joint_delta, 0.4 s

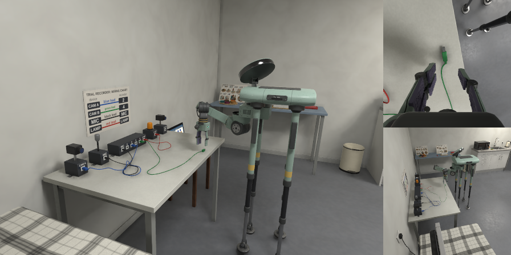R joints 23 103 -66 133 116 -98 -141, 440 227 77, 0 0 -100, -97 26 0, 50. Torso joints 544. Base. Camera -108 1724 598, 38 -89 -25, -92 -39 2

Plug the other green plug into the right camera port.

R498501499499500500500500 B500476500
